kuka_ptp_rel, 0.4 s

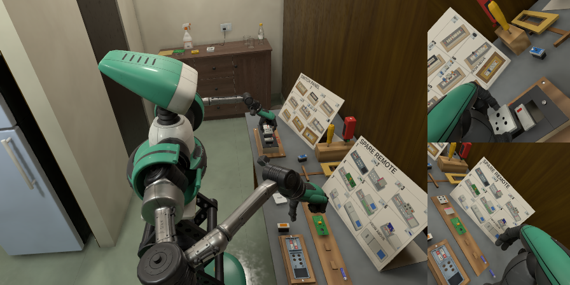R joints 121 87 -106 130 -94 63 -158, 412 -252 316, 1 0 -100, 91 41 1, 66, tips 16 6 125, 23 87 126, 6 87 126, -10 40 66, -21 39 60. L joints -23 65 22 93 72 -48 -10, 427 538 101, 1 3 -100, -100 4 -1, 25, tips 15 -19 124, 14 -73 125, 7 -45 62, -10 -43 56, -22 -42 51. Torso joints 325. Base. Camera 213 -852 993, -6 83 -56, 99 0 -10

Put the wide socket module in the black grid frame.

R: PTP_REL {A1 0.00, A2 -0.24, A3 0.00, A4 -0.02, A5 -0.07, A6 0.03, A7 0.22}
R: GRIP(66.4)
L: PTP_REL {A1 1.67, A2 -0.58, A3 -3.08, A4 -1.86, A5 0.23, A6 1.82, A7 -1.55}
L: GRIP(9.9)
